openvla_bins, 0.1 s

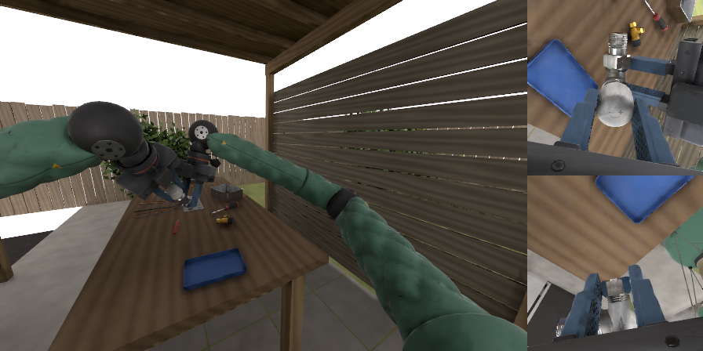R -229 79 536, -23 97 1, 96 23 -17, 27. L -234 38 453, 3 51 86, 47 -77 44, 33. Camera 461, 0 -98 -22

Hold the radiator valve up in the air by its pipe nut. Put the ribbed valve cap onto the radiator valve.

128 128 128 128 128 128 0 128 129 129 128 128 128 1
